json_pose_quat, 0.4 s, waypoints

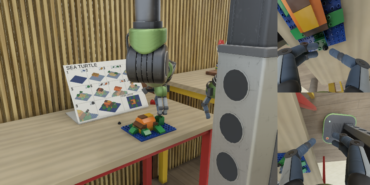R 241 -161 77, -1 0 -100, -98 -18 1, 42, tips 0 -30 145, 12 30 147, -12 29 146. L 422 -5 59, 0 0 -100, 97 -24 0, 25, tips 0 22 129, 12 -21 130, -12 -21 130. Base. Camera -451 475 438, 88 -38 -27, -40 -92 -1
{"right": {"position": [0.241, -0.161, 0.077], "rotation": [0.001, 0.768, -0.640, -0.003], "gripper": 0.042, "thumb": [0.000, -0.030, 0.145], "index": [0.012, 0.030, 0.147], "middle": [-0.012, 0.029, 0.146]}, "left": {"position": [0.422, -0.005, 0.059], "rotation": [0.001, 0.787, 0.617, 0.000], "gripper": 0.025, "thumb": [0.000, 0.022, 0.129], "index": [0.012, -0.021, 0.130], "middle": [-0.012, -0.021, 0.130]}, "base": [0.000, 0.000, 0.000]}

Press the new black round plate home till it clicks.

{"right": {"position": [0.241, -0.162, 0.077], "gripper": 0.043}, "left": {"position": [0.412, -0.001, 0.062], "gripper": 0.026}}
